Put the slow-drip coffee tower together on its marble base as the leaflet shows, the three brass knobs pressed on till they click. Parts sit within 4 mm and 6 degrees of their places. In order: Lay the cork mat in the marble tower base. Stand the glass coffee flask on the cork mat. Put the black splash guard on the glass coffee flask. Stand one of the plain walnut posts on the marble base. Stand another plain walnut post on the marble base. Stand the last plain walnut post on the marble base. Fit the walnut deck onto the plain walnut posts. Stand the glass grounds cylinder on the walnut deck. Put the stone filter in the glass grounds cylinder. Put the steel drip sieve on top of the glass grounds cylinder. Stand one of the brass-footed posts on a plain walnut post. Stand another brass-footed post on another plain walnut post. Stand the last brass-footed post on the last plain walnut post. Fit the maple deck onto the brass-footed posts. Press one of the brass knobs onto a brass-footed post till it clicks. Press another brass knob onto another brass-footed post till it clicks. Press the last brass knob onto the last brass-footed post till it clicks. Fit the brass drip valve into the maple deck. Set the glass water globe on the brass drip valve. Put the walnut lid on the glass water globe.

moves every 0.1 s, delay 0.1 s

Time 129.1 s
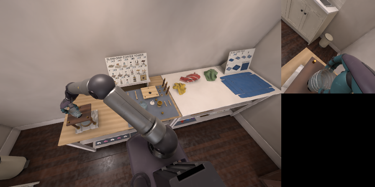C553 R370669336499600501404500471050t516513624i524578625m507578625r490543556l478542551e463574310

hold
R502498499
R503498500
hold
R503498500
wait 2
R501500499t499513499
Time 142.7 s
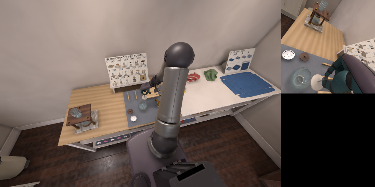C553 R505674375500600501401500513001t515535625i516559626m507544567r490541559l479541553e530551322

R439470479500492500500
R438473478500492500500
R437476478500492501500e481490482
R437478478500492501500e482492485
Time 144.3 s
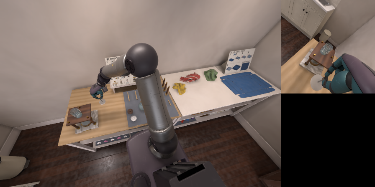C553 R418651350501600501403501474001t515535625i516559626m507544567r490541559l479541553e496549311

R435495477500492501500e458521498
R435497477500491501500e454524494
R435499477501491501500e450527490
R435501476501491501500e449531489
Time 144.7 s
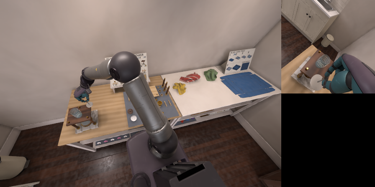C553 R395649343500600500406500465001t515535625i516559626m507544567r490541559l479541553e481556311

R439503478500492500500
R447506481500493500500
R460509486500495501500e466531492
R476511490
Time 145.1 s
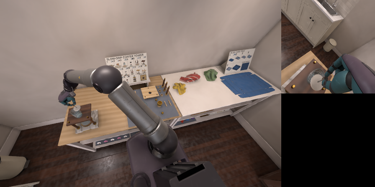C553 R373652337500600501410501456001t515536625i516559626m507544567r490541559l479541553e467568308

R489509494
hold
hold
R501500500
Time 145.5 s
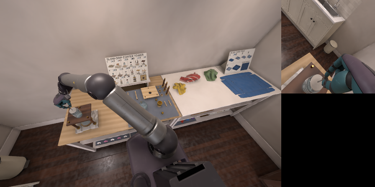C553 R370654335500600501411500455001t515536625i516559626m507544567r490541559l479541553e464570307

hold
hold
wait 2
R503498499
hold
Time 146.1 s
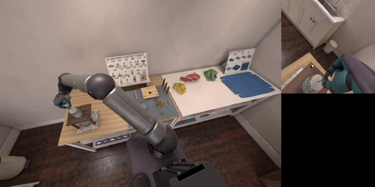C553 R370654336499600501411500455001t515536625i516559626m507544567r490541559l479541553e464571307

R503498500
hold
hold
R502499499
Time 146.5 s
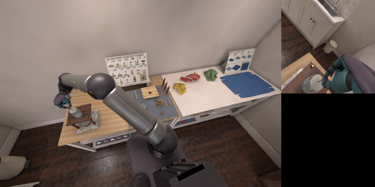C553 R370654336499600501411500455001t515536625i516559626m507544567r490541559l479541553e464570307

hold
R502499499
R502500499
R502502500499499501500
R502503500
R502504500
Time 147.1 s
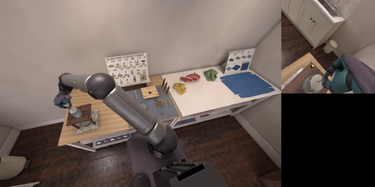C553 R370655336499600500411499455001t515536625i516559626m507544567r490541559l479541553e464571308

R502506499
R502509499
hold
Rt502508498
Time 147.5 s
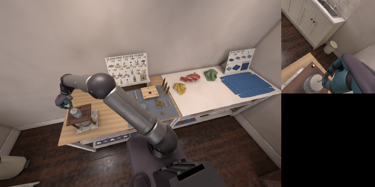C553 R371658336499600500411499454001t515536625i516559626m507544567r490541559l479541553e464572309

R501500499
hold
hold
hold
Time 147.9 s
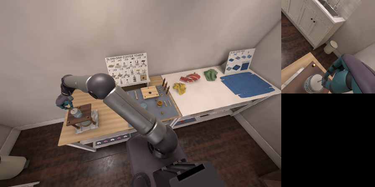C553 R370658336499600500411499454001t516536625i516559626m507544567r490541559l479541553e464572309

R502506499
R502513499
R502519499
R501520499
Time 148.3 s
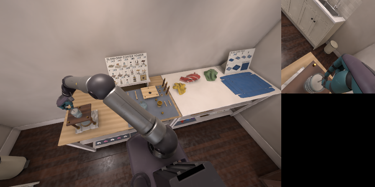C553 R370662336499600500411499454001t516536625i516559626m507544567r490541559l479541553e463573309

R501519499
R501518499
R502517499
R502515499
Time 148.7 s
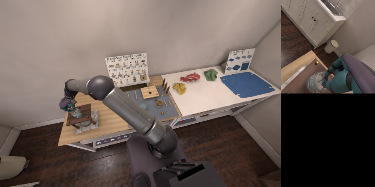C553 R370668336499600500411499454001t516536625i516559626m507544567r490541559l479541553e461576310

R502513499
R502511499t500506498i500494498
Rt500502499i500498499
R501502500t500499500i500501500
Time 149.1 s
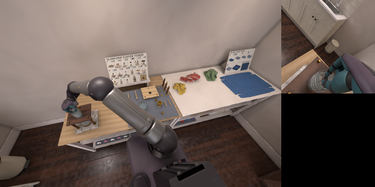C553 R371673335499600500411499454002t516535625i516559626m507544567r490541559l479541553e461578311

Rt500497500i500503500
Rt501495500i500505500
Rt500496500m500500502r500500502l500499502
Rt499497500i499502500r500500503l500498503
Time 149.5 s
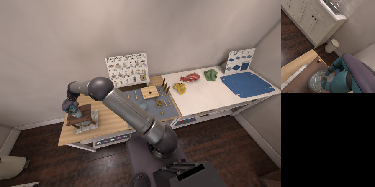C553 R370672336499600500411499454005t516533625i516562625m507544568r490541560l478540555e460578311

Rt499497500m500500502r500500504
Rm500500502l501499503
Rt499496500i499503500m500500502r500500502
R502498499m500500502r500500502
Rm500500502l500500501e501500503
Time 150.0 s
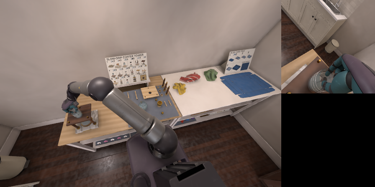C553 R370672336499600500411499454005t515532624i515561625m507544570r490541564l479539558e460578311

R502497499t499496501m500500502r500500502
R501494500t499496501m500500502r500499501l500501501
R502490500t499496501i499503501m499500502
R501483500m499500502
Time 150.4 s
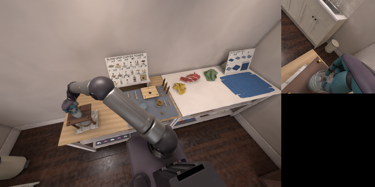C553 R370671336499600500411499454009t515530625i515564626m506543573r490540566l479539559e461578312

R502478499i500499500
R502479499t500501500m500500501
R502482499t501502500
hold
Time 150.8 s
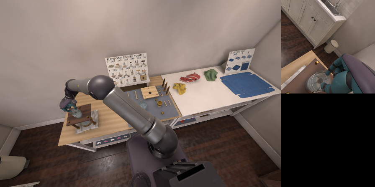C553 R371665336498600500411499454009t514529625i515564626m506543574r490540566l479539559e462575310

R501494499t501502500i500499500
hold
hold
hold
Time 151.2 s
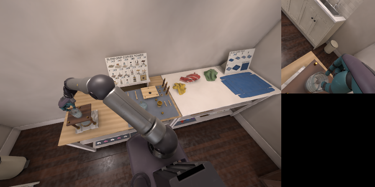C553 R370664336499600500411499454007t515531625i515563626m506543574r490540566l479539559e462574310

hold
Rt500495501i500506501m500500504
Rt499482502i499520502m499505522
Rt500468501i505532501m498528544
Rt500466498i508531498m498552543
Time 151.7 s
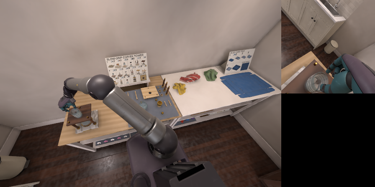C553 R370664336499600500411499454039t515513627i516584628m505550601r490540566l479539559e462574310

Rt501475496i506521496m500551524
Rt500487497i504511497m502535506
Rm502516500
hold
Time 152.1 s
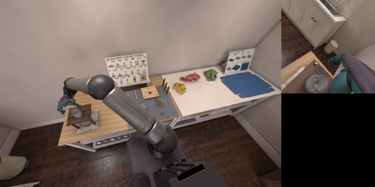C553 R370664336499600500411499454096t515488623i523606624m506604626r490540566l479539559e462574310

hold
R505495499500501500500
R512491500t500510501i500492501m500494499
R527491501500502500500t500516501i500484501m500488500
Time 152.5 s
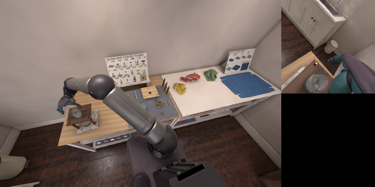C553 R372663335499600500411499455096t515491624i523603625m506604625r490540566l479539559e463573309

R542495502500503500500i500486501m500488500e526472502
R556503503500504500500t500505500i500495500m500494500e533469505
R565510504500505500500t500502500i500498500m500495500
R569517504500505500500m500496500
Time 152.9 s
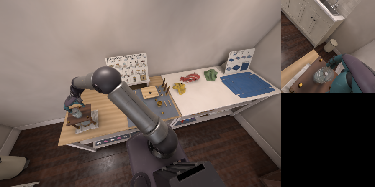C553 R390663336498600500409498459072t515504624i523590625m506592625r490540566l479539559e473562310

R570521504500505500500
R570524504500505499500
R569525504500504499500e532488515
R568526503500504499500e532492518
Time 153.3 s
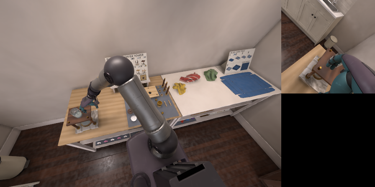C553 R410671337499600500407499464070t515504624i523589625m506590625r490540566l479539559e485556313

R568527503500504499500
R567529503500505499500
R567530504500505500500
R566532504500505500500
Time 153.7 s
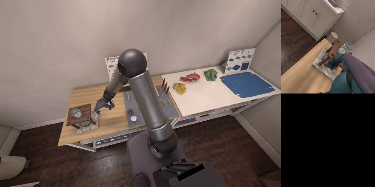C553 R432680338499600500405499469070t515504624i523589625m506590625r490540566l479539559e495555320

R566533504500505500500e533510530
R564534503500504499500e534514532
R564536503500504499500e536519533
R562538503500504499500
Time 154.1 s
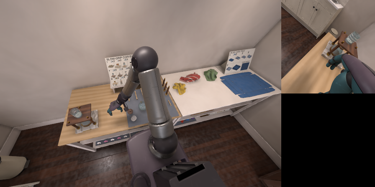C553 R454692339500600501403500474070t515504624i523589625m506590625r490540566l479539559e507559330

R561540503500504500500
R559542503500504500500
R556545503500504500500
R547547502
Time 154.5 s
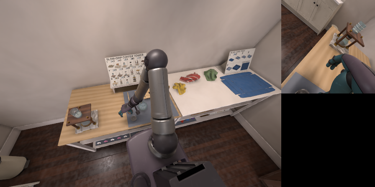C553 R473706339500600500402500479070t515504624i523589625m506590625r490540566l479539559e520569341

R536546501500503500500e532545529
R522539501e523539523
R511529500e515530516
R504517499e506517509
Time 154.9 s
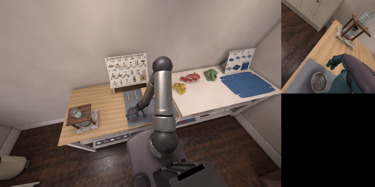C553 R483720339499600500402499482070t515504624i523589625m506590625r490540566l479539559e529583349

Re502508504
hold
hold
hold
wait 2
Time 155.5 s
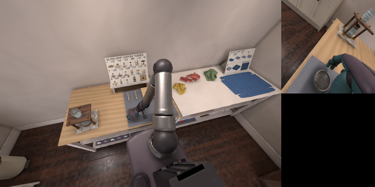C553 R483722339500600500402500482070t515504624i523589625m506590625r490540566l479539559e530585350

R500500499
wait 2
R500505499t500503500i500499500m500499500
R500510499t500508500i500496500m500496500r500501498l500500498
R500514499t500503500i500499500m500499500r499500500l500499500
R501515500t500506500i500496500m500496500r500500499l500500499
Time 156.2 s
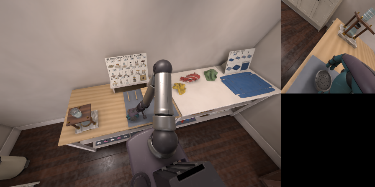C553 R483725339500600500402500482063t515509624i523587625m506587625r490540565l479539558e530588351

R501511500t500498500i500499500m500499500r500500501l500500501
hold
hold
Rt500505500i500495500m500495500
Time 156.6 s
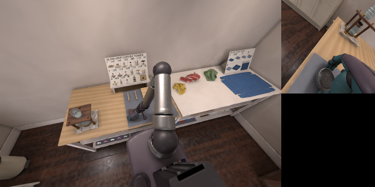C553 R483728339500600500402500482063t515508624i523586625m506586625r490540566l478539559e531591352

Rt500505500
Rt500505500i500495500m501495500
Rt500504500i500495500m501495500
Rt500499500i501500500m500499500
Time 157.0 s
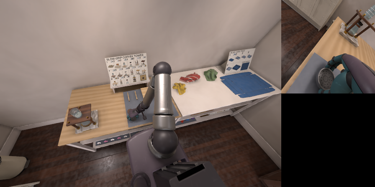C553 R483728339500600500402500482054t515512624i523581625m507581625r490540566l478539559e531591352

Rt500504500i500499500m500499500
Rt500510499i500497499m500497499r500500497l501500498
hold
Rt501509499i500495500m500495499r500500497l501501497
Rr500500497
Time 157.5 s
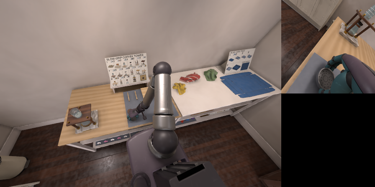C553 R483728339500600500402500482052t515513624i524580625m507580625r490540563l479540556e531591352

Rr500500497l500500498
Rr500500497l500500498
hold
Rt500509499r500501497l500501498
hold
R500496499l500501498
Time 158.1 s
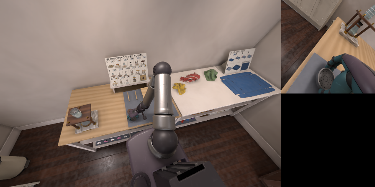C553 R483728339500600500402500482052t515513624i524580626m507580625r490541558l479541553e531591352

R500490499r499501498l500501498
R496479499
R490467498e490468486
R479457497t501509499r500502499e483459480
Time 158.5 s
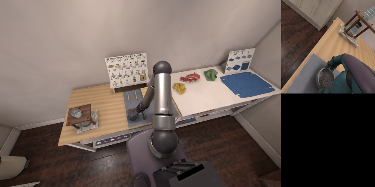C553 R482724339500600500402500482052t515513624i524580626m507580625r490542556l478542551e529585350

R468451496e476454474
R458450496e469454471
R452451496500501500500e466457468
R447454495e464462467
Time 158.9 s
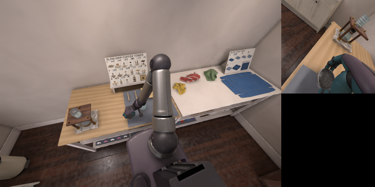C553 R469706339500600500402500482052t516513624i524580626m507580625r490543556l478542551e520570341

R445457495500501500500e464467467
R443459495500501500500e464471466
R442461495e465475466
R441463495e465480466
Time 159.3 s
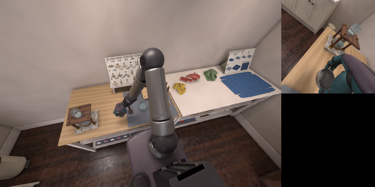C553 R453693338500600500401500483052t516513624i524580626m507580625r490543556l478542551e507559330

R440464494500501501500e466484466
R440466495e466487467
R439466495500502500500e467490468
R438468495
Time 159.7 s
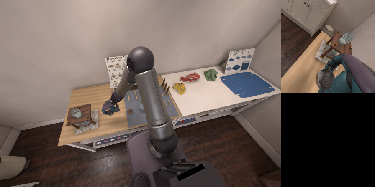C553 R432682338500600500401500484052t516513624i524580626m507580625r490543556l478542551e496554319

R438469495
R437471495501501501500
R437472495
R436474494500502501500
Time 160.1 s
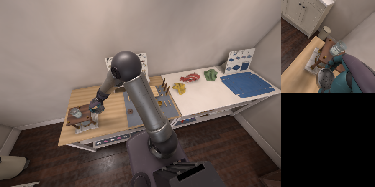C553 R411672337500600501401500485052t516513624i524580626m507580625r490543556l478542551e484554310

R436476494
R435478494e464518481
R435481495501501500500e464523483
R439486495e465526487
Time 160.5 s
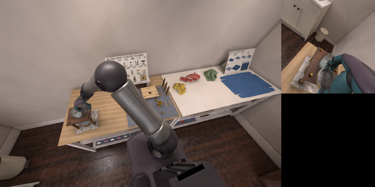C553 R389664336500600500401500486052t516513624i524580626m507580625r490543556l478542551e472559303

R446494496501501501500
R460502496500501501500
R476509497500501501500
R490510499
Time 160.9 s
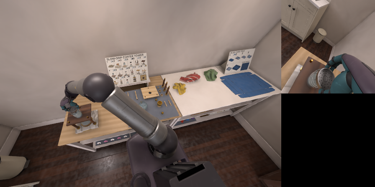C553 R371664336500600500401500488052t516513624i524580626m507580625r490543556l478542551e463568301

hold
hold
hold
hold
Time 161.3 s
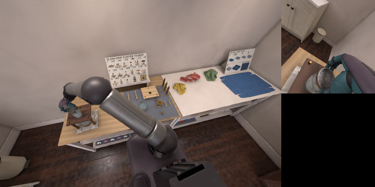C553 R370665336500600501401500488052t516513624i524580626m507580625r490543556l478542551e462569302

R501499499
hold
R502501500499500500500
R502503501498500500500
R502504501
R501505500
R501508499
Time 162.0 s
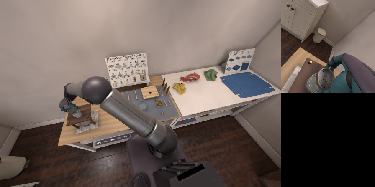C553 R370667336500600499401500488052t516513624i524580626m507580625r490543556l478542551e461570303

R501510499
R502508499
R502504499
hold
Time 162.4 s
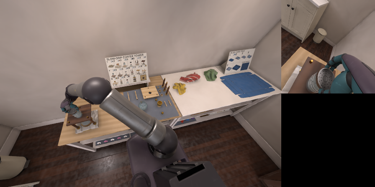C553 R370670336500600499401500488052t516513624i524580626m507580625r490543556l478542551e461571303

hold
R501500499t501505500i500498500m500498500
Rt500499500i500499500m500499500
Rt500498500i500502500m500502500
Rt500496500i500505500m500504500
Rt500495500i500507500m500506500r500499502l500499501
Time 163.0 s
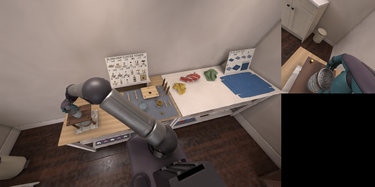C553 R370670336500600499401500488057t515510624i524582626m507582625r490543556l478542551e461572303

Rt500496500i500504500r500496504l500500503
Rt500498500r500499505l500499503
Rr500499503l501498506
Rr500501504
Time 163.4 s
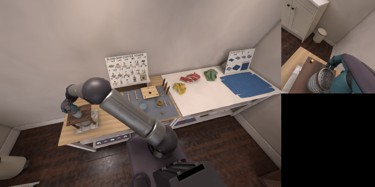C553 R370670336500600499401500488065t515507624i524586626m507586625r490541561l478540557e461572303

Rt500501500i499500500r500501504
Rr500501503l500500502
Rr500500502
R501495499
R502489499r500499501
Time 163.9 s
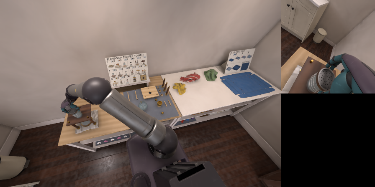C553 R370670336500600499401500488064t515507624i523586626m507587625r490541565l478539559e461572303

R503482500
R507478501500501500500r500499501
R516478505500502500500t500513500i500489500m500488500
R530482511500503500500e520478502
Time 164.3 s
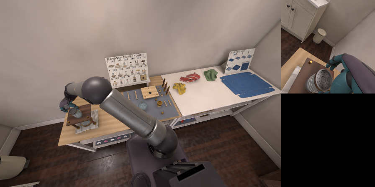C553 R371664336500600499401500489058t515510624i523584626m507584625r490540566l478539559e463568302

R546487517500505500500t500512500i500489500m500488500e528474507
R558492522500507500500t500501500i500498500m500499500e534472510
R565496525500508500500t500509499i500494499m500495499r500500498l501500499e536473510
R567499526500508499500t500502500i500495500m500496500r499500500l501500500e536476511
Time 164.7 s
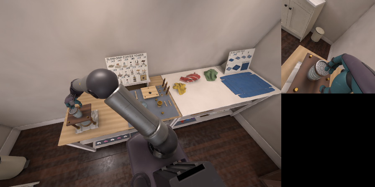C553 R385661342500600499400499494039t515520624i523574626m507574625r490540566l478539559e474558304

R568501526500507499500t500503500r500500501
R568502526500507499500t500507499i500496499m500496499r500501500
R569503526500507500500t500499500i500499500m500499500r501500500
R569504526500508500500t500499500
